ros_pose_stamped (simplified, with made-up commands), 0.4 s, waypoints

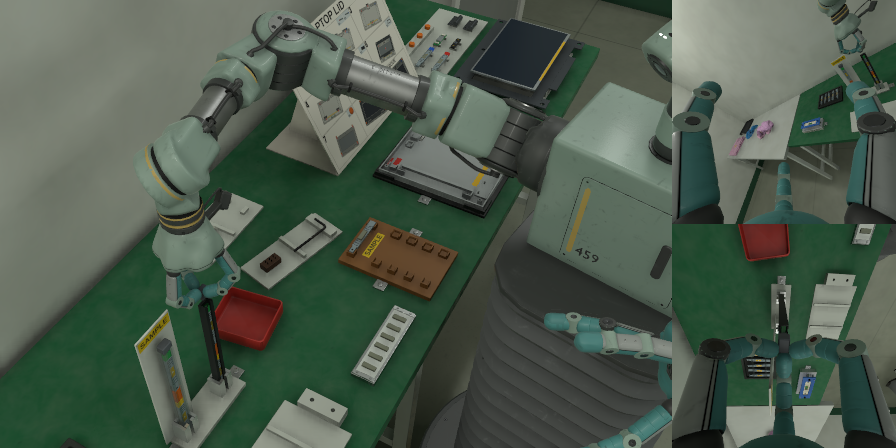R 480 -457 1022, 2 4 -100, 30 95 5, 8, tips 0 -15 133, 12 8 132, -6 3 132. L 431 54 1255, 61 -79 -11, -78 -56 -28, 142, tips 0 82 147, 71 -41 147, -71 -41 147. Base. Camera 894 127 1881, -54 -44 -72, -63 78 0
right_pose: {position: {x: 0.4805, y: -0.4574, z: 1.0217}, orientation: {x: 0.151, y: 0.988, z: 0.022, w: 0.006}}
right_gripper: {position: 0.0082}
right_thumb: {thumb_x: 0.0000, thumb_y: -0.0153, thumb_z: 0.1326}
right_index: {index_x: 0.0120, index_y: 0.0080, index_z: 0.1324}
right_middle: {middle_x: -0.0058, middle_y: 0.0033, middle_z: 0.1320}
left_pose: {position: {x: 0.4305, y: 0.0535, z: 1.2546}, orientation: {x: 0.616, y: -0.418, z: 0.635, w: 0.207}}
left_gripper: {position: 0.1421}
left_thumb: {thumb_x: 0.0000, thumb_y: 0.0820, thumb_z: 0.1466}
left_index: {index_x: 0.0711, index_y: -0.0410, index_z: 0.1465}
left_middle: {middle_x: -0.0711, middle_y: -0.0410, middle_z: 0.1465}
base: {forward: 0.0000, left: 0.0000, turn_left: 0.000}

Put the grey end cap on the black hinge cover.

right_pose: {position: {x: 0.4792, y: -0.4558, z: 1.0197}, orientation: {x: 0.145, y: 0.989, z: 0.017, w: 0.022}}
right_gripper: {position: 0.0000}
right_thumb: {thumb_x: 0.0000, thumb_y: -0.0119, thumb_z: 0.1306}
right_index: {index_x: 0.0085, index_y: 0.0045, index_z: 0.1302}
right_middle: {middle_x: -0.0049, middle_y: 0.0025, middle_z: 0.1306}
left_pose: {position: {x: 0.4302, y: 0.0536, z: 1.2547}, orientation: {x: 0.615, y: -0.418, z: 0.635, w: 0.207}}
base: {forward: 0.0000, left: -0.0002, turn_left: 0.000}
